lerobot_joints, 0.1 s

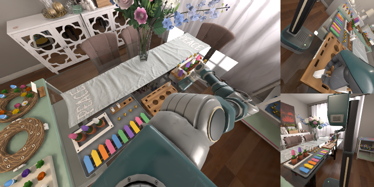R joints -46 48 45 71 98 -90 -133, 138 -568 89, 12 -5 -99, 19 98 -3, 5, tips 15 32 124, 16 60 125, 7 45 62, -11 42 56, -22 42 51. Torso joints 810. Base. Head -46 60. Camera 95 -55 755, 35 -35 -87, -72 -69 0
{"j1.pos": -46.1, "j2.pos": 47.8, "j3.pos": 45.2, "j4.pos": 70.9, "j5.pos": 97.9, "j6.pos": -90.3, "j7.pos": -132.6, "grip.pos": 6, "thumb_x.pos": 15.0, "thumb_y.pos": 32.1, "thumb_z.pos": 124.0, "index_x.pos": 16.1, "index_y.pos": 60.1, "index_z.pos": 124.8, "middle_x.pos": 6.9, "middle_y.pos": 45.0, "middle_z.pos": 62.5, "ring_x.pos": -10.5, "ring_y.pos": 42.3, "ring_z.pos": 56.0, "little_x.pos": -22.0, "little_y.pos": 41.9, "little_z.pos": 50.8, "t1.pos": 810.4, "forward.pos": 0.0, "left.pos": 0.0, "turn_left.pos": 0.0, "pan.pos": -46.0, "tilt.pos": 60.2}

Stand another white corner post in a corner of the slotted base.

{"j1.pos": -45.4, "j2.pos": 47.8, "j3.pos": 44.4, "j4.pos": 69.8, "j5.pos": 97.7, "j6.pos": -90.1, "j7.pos": -133.4, "grip.pos": 0, "thumb_x.pos": 17.0, "thumb_y.pos": 44.1, "thumb_z.pos": 121.0, "index_x.pos": 17.7, "index_y.pos": 49.3, "index_z.pos": 121.0, "middle_x.pos": 6.9, "middle_y.pos": 45.0, "middle_z.pos": 62.5, "ring_x.pos": -10.5, "ring_y.pos": 43.3, "ring_z.pos": 56.0, "little_x.pos": -21.6, "little_y.pos": 41.9, "little_z.pos": 50.7, "t1.pos": 810.4, "forward.pos": -0.1, "left.pos": 0.0, "turn_left.pos": 0.0, "pan.pos": -46.0, "tilt.pos": 60.2}
